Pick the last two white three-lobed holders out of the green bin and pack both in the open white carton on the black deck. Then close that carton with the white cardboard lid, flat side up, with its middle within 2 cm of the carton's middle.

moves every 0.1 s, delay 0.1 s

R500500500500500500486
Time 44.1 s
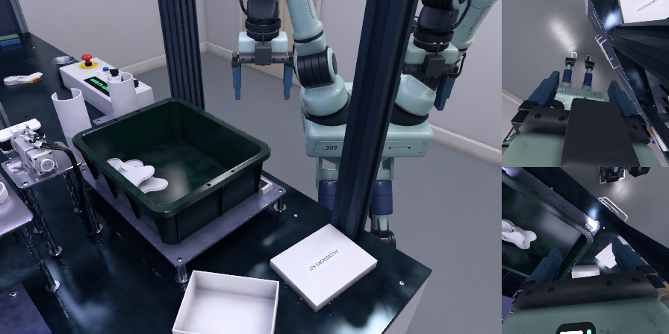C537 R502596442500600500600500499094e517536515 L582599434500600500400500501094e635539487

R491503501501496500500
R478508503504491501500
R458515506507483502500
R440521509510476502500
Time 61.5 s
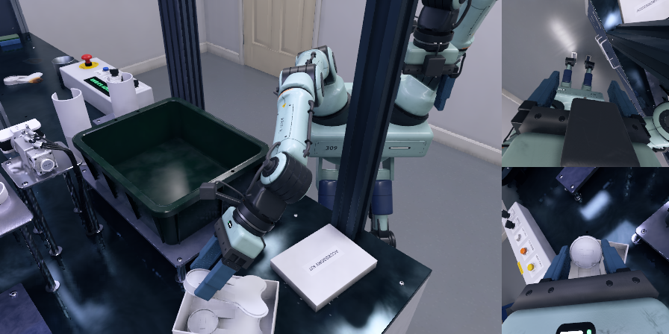C537 R473640353437570467476523594058e524593446 L582599434500600500400500501094e635539487

hold
hold
R500514498499498497500
R500529496498497495500
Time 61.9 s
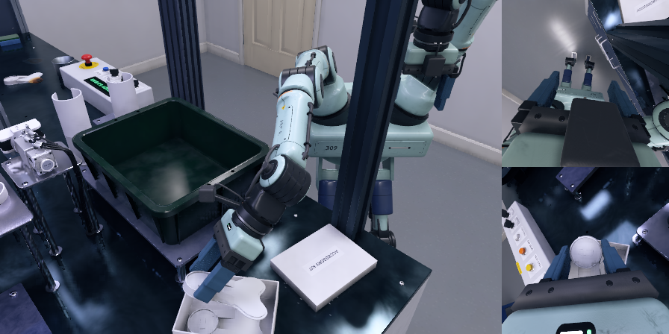C537 R473640353437570467476523594058e523593446 L582599434500600500400500501094e635539487

R500540496498497495500
R500541498
R500533499
R500524500
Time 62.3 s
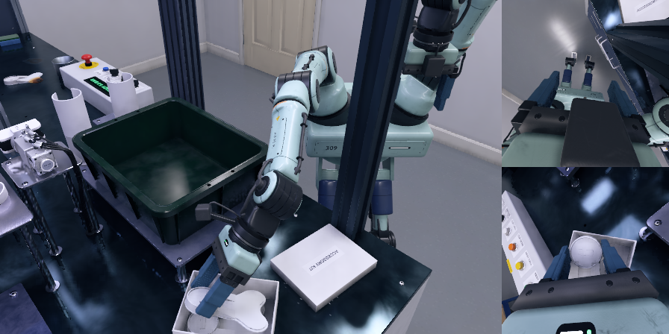C537 R473651352442573464474526593058e522596446 L582599434500600500400500501094e635539487

R500514500
hold
R500504501
R500503500500500501511
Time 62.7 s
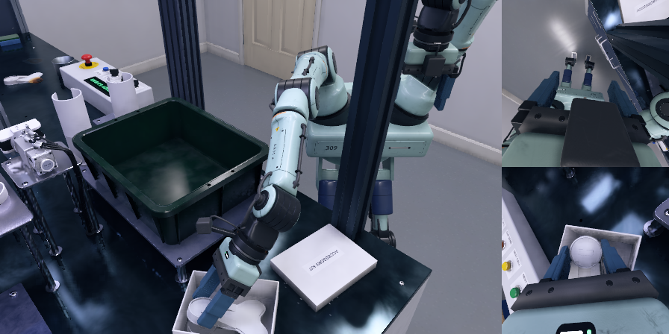C537 R473658352442573463475526593058e522599445 L582599434500600500400500501094e635539487

hold
hold
hold
hold
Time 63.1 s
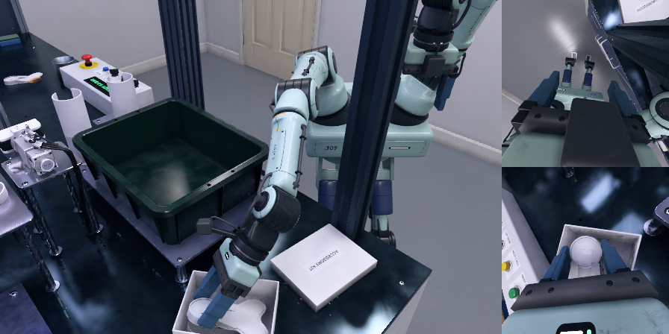C537 R473658352442573464475526593058e522599445 L582599434500600500400500501094e635539487

hold
hold
hold
R500484500 L514504494
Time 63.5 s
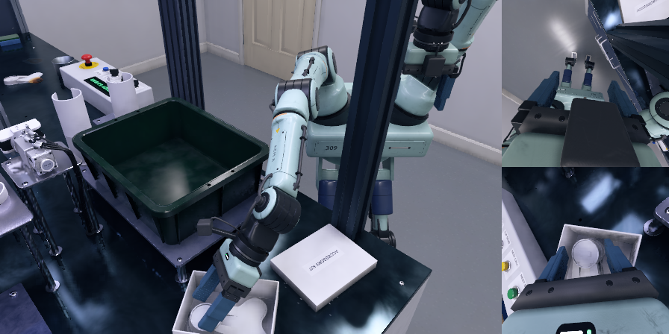C537 R473658352442573464474526593069e522600445 L582599434500600500400500501094e635539487

R500468499499502499500 L529508487
R501451501493509494500 L548517476499502503500
R504449504487519488500 L550524466496505507500
R504462507478531481500 L523531453490510514500
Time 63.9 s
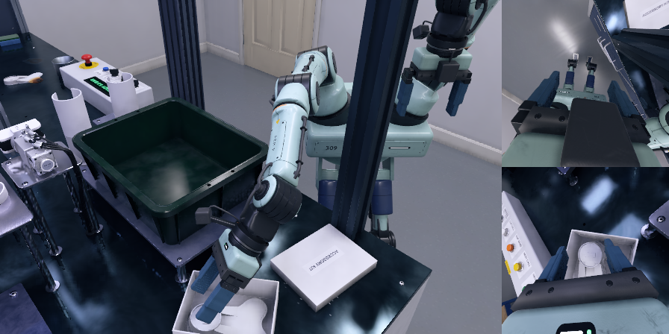C537 R473647352442573464481531593069e522593446 L593602428498600499400498502094e641539488

R505482508473540476500 L485534441483514520500
R504497509470545474500 L454532432477515523500
R504502509470548474500 L443527427473514523478
R505501510470549474500 L445521423469511522500
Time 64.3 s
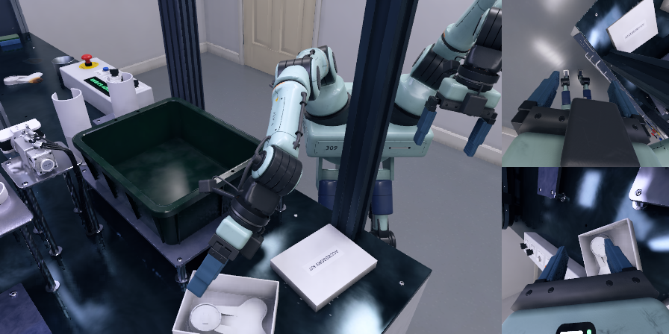C537 R474640355447577466535557574069e521587448 L588614408474595482405478521089e641543479

R506501510471550474477 L454518418464507519500
R506500510471550474500 L469517412459503513500
R506501509472550473500 L483515411454500507500
R506499507472549472500 L496511419451503496500
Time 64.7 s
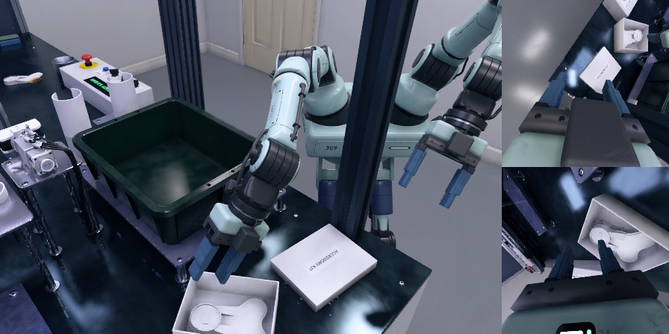C537 R477640358452581468582555515046e521583450 L574621378454572449412473540072e636552467

R508497503471548471500 L502506433449507486500
R509492500470546471500 L497500455450515477500
R509490497469545469500 L487496474452522472500
R509485494468542468500e490476516 L473494494456529469500
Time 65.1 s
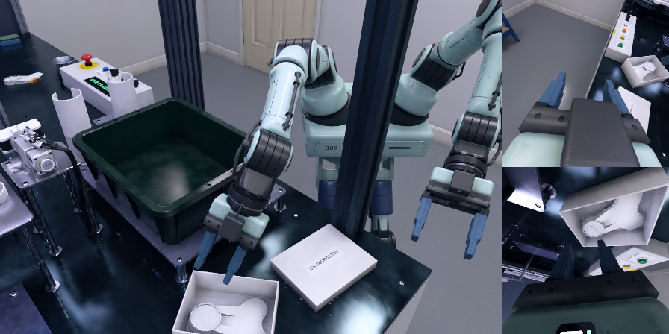C537 R479639359461584463585517450046e520576453 L574623356455540420418516554072e625560460

R507480492467540466500e489474519 L463496509459533469500
R504473491465537465500e489472522 L457501523463536469500
R500466491464535465500e491471524 L456507534465538471500
R492459494462533466500 L458515544467540472500
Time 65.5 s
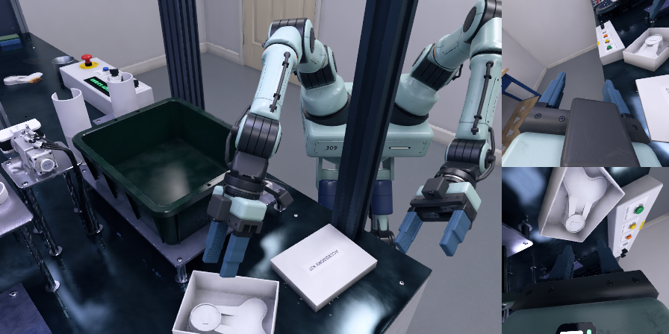C537 R481632356473579445547461421046e517567460 L561623360435521427459570558072e621564457

R484454500461532468500 L462521552468542474500
R474451512459530471500 L467530559470544476500
R472454525459524476500 L474537564473544478500
R493468538466505491500e482470547 L484544561478540481500
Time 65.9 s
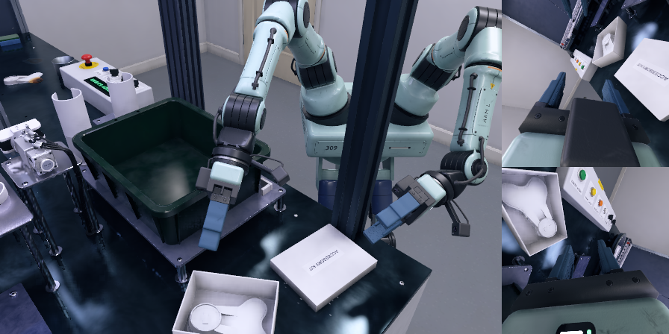C537 R477618356474559424501421438046e515558468 L549629375414522454504593537072e619566455

R526487544476484506500e479476547 L492547552483533485500
R562504542487467516500e485482539 L497543533489522490500
R581513538494460517500 L500535515
R583518534499461514500 L501521504
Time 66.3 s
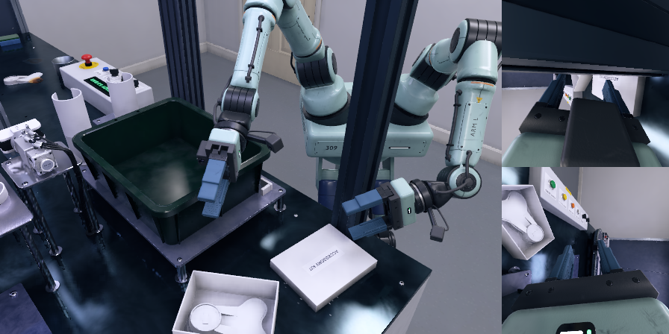C537 R485611372487530406507405468046e509548486 L545646395407534488533594505072e615573452

R573518532500466510500
R555514527501474507500
R538510520500482504500
R522506511500490502500
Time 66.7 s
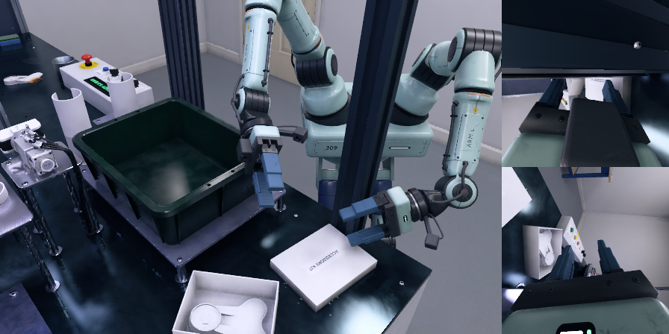C537 R508616383520530407529407476046e509546490 L545650395407534489534594504072e614575451

R510504504500495501500
hold
hold
hold
